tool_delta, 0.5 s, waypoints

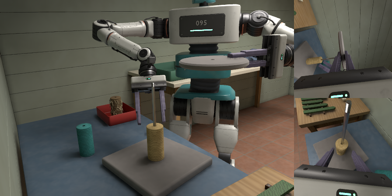R 0 308 760, 3 79 -62, -100 0 -4, 74. L 246 98 676, -96 0 -28, 0 -100 0, 16. Base. Camera 461, -1 28 96, 100 5 0

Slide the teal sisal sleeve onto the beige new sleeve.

R417678454468500542526 L500501500499500500491
